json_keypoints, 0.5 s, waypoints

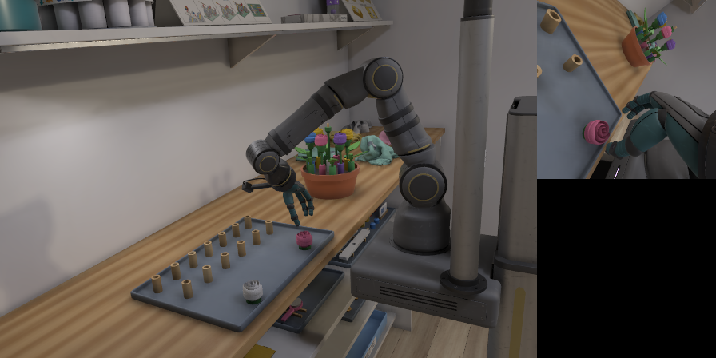R 328 106 91, -26 -2 -96, 3 -100 1, 53, tips 13 6 105, 20 72 105, 5 72 105. Base. Camera -167 1029 524, 51 -81 -30, -85 -51 -8
{"arm": {"points": [359.8, 107.8, 206.9, 327.1, 142.4, 90.9, 329.2, 69.3, 91.5], "thumb": [12.7, 6.4, 104.5], "index": [20.3, 72.2, 105.1], "middle": [5.4, 72.0, 105.2]}, "base": [0.0, 0.0, 0.000]}

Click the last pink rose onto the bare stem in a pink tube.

{"arm": {"points": [358.8, 107.5, 163.2, 326.1, 143.5, 47.6, 328.2, 70.2, 47.4], "thumb": [12.3, 6.2, 104.5], "index": [20.2, 72.4, 105.0], "middle": [5.4, 72.9, 105.2]}, "base": [0.0, 0.1, 0.000]}
